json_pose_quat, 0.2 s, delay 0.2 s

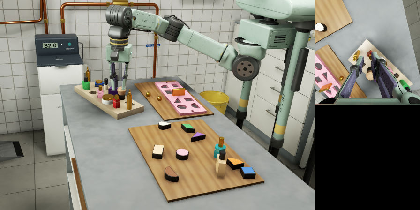R 781 20 121, 0 0 -100, 90 -44 0, 21. Base. Camera 1037 1103 545, -32 -85 -41, -94 33 5
{"arm": {"position": [0.781, 0.020, 0.121], "rotation": [0.002, -0.848, -0.529, 0.000], "gripper": 0.021}, "base": [0.000, 0.000, 0.000]}

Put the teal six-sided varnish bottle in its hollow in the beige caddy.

{"arm": {"position": [0.735, 0.098, 0.136], "rotation": [0.001, -0.859, -0.512, 0.000], "gripper": 0.024}}
